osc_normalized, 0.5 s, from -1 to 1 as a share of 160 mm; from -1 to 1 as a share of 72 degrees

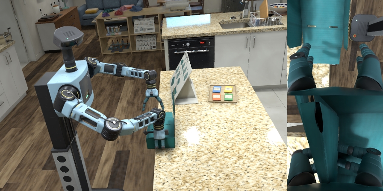R 521 -126 911, 1 -15 -99, -1 99 -15, 2, tips 19 -9 107, 19 10 106, -19 10 106, -19 -9 107. L 471 192 1008, 1 -24 -97, -100 -4 0, 112, tips 18 66 131, 19 -66 131, -19 -66 131, -19 66 131. Base. Camera 631 -1441 1969, -12 88 -46, 99 8 -10

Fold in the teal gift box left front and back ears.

[0.000, 0.000, 0.000, 0.000, 0.000, 0.000, 1.00, 0.000, 0.000, 0.000, 0.000, 0.000, 0.000, 0.000, 0.000, 0.000, 0.000, 0.000, 0.000, 0.026, 0.010, -0.400, 0.110, -0.027, 0.001, -0.36, 0.000, -0.128, 0.024, 0.000, 0.191, 0.028, 0.000, 0.197, 0.028, 0.000, -0.193, 0.029, 0.000, 0.000, 0.000]
